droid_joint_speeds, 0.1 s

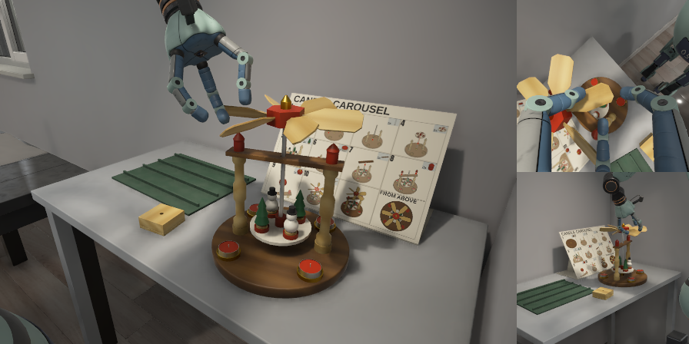R joints -13 8 116 -35 70 -74, 354 -52 291, -14 -56 -82, -30 81 -51, 57, tips 0 -37 146, 32 18 146, -32 19 146. Torso joints 279. Base. Camera -17 -358 399, 77 50 -40, 55 -84 1

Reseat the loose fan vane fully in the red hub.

[0.05, 0.09, 0.05, -0.07, -0.06, 0.00, 0.60, 0.000, 0.000, 0.000, 0.000, 0.000, 0.000, 0.000, 0.000, 0.000, 0.000, 0.000, 0.000, 0.00]
